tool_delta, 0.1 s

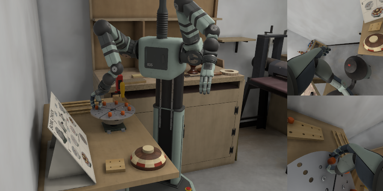R -261 534 1397, 0 100 0, -76 -1 65, 32, tips 13 17 104, 20 61 106, 5 61 105, -8 34 55. L 259 336 1089, 1 100 0, 28 0 96, 81, tips 13 31 88, 18 -110 90, 4 -111 90, -11 -111 88. Base. Camera 654, 0 32 95, 100 -1 0

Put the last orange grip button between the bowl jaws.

R500500497500500500501t500499500i500500500m500500500r500500500 L500500500500500500500t500500500i500500500m500501500r500500500 B500500500
